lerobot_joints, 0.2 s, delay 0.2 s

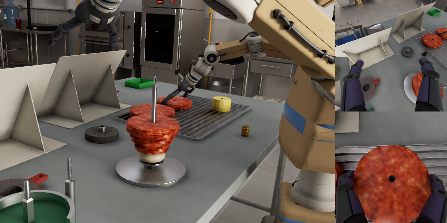R joints 96 51 -120 59 -36 -4 -148, 602 -557 875, 58 -19 -79, -31 -95 0, 126, tips 0 -87 137, 0 91 136. L joints 130 41 -109 78 -46 22 -164, 600 227 1198, 62 -49 -61, -62 -78 0, 126, tips 0 75 146, 0 -74 147. Torso joints 467. Base. Camera 159 936 1267, 29 -92 -27, -95 -31 6
{"right_j1.pos": 96.1, "right_j2.pos": 50.8, "right_j3.pos": -119.7, "right_j4.pos": 58.9, "right_j5.pos": -35.5, "right_j6.pos": -4.1, "right_j7.pos": -147.8, "right_grip.pos": 100, "right_thumb_x.pos": 0.0, "right_thumb_y.pos": -87.4, "right_thumb_z.pos": 137.1, "right_index_x.pos": 0.0, "right_index_y.pos": 91.3, "right_index_z.pos": 135.7, "left_j1.pos": 129.8, "left_j2.pos": 40.8, "left_j3.pos": -108.6, "left_j4.pos": 78.4, "left_j5.pos": -46.3, "left_j6.pos": 21.6, "left_j7.pos": -164.1, "left_grip.pos": 100, "left_thumb_x.pos": 0.0, "left_thumb_y.pos": 74.6, "left_thumb_z.pos": 146.0, "left_index_x.pos": 0.0, "left_index_y.pos": -74.0, "left_index_z.pos": 146.6, "t1.pos": 467.3, "forward.pos": 0.0, "left.pos": 0.0, "turn_left.pos": 0.0}

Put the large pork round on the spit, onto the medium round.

{"right_j1.pos": 96.8, "right_j2.pos": 50.8, "right_j3.pos": -119.7, "right_j4.pos": 58.9, "right_j5.pos": -36.2, "right_j6.pos": -3.8, "right_j7.pos": -147.9, "right_grip.pos": 100, "right_thumb_x.pos": 0.0, "right_thumb_y.pos": -56.9, "right_thumb_z.pos": 148.3, "right_index_x.pos": 0.0, "right_index_y.pos": 41.8, "right_index_z.pos": 148.9, "left_j1.pos": 129.7, "left_j2.pos": 40.8, "left_j3.pos": -108.6, "left_j4.pos": 78.3, "left_j5.pos": -46.3, "left_j6.pos": 21.7, "left_j7.pos": -164.1, "left_grip.pos": 100, "left_thumb_x.pos": 0.0, "left_thumb_y.pos": 74.6, "left_thumb_z.pos": 146.0, "left_index_x.pos": 0.0, "left_index_y.pos": -74.0, "left_index_z.pos": 146.6, "t1.pos": 467.2, "forward.pos": 0.2, "left.pos": -0.2, "turn_left.pos": 0.0}
